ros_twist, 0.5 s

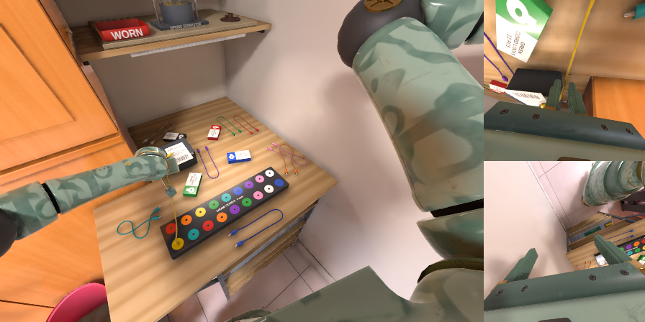R 141 -490 380, 0 0 -100, 0 100 0, 110. L 642 89 62, 57 2 -82, -3 100 0, 16. Base. Head -20 47. Camera 136 -28 590, 64 -24 -73, -34 -94 0

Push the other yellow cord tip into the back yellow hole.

right_twist: {linear: {x: 0.000, y: 0.000, z: 0.000}, angular: {x: 0.00, y: 0.00, z: 0.00}}
right_gripper: {position: 0.110}
left_twist: {linear: {x: 0.000, y: 0.002, z: -0.041}, angular: {x: 0.00, y: 0.00, z: 0.00}}
left_gripper: {position: 0.016}
cmd_vel: {linear: {x: 0.000, y: 0.000}, angular: {z: 0.000}}
head: {pan: 0.00, tilt: 0.00}
